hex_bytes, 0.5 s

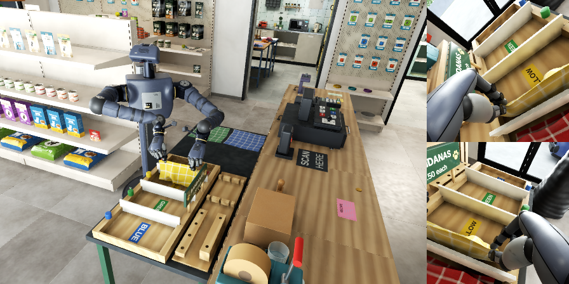R -217 807 1222, 35 93 -12, -34 0 -94, 0, tips 15 34 125, 19 47 124, 6 45 63, -10 43 56, -22 42 51. L -59 807 1167, 1 100 0, 33 0 94, 0, tips 14 -39 125, 23 -50 125, 8 -50 126, -10 -43 56, -22 -42 51. Base. Camera 929, 3 49 87, 100 -5 0

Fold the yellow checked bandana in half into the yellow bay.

7E48728547E97DB7F7FE8800800800800800800800800800800800800800800800800799859800800800FFF800800800800800800800800800800800800800800800800800800
